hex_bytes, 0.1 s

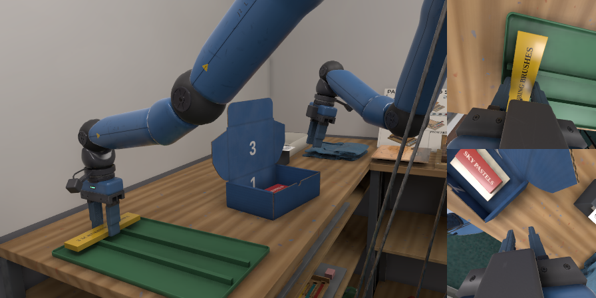R 286 247 1195, -22 98 2, -28 -8 96, 30. L -293 366 838, 0 100 0, 86 0 -51, 44. Base. Camera 394, -1 21 98, 100 3 0

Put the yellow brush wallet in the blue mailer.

800800800800800800AD87FF7F8800800800800908800800800
